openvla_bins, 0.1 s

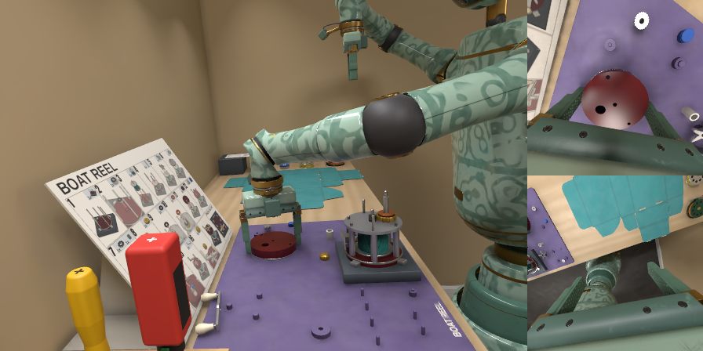R 274 -306 1070, 10 97 24, 19 -25 95, 110. L 21 150 780, 10 97 24, 98 -13 14, 103. Base. Camera 358, -10 -97 -24

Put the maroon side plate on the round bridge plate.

128 128 128 128 128 128 255 128 126 127 128 126 128 217 128 128 128
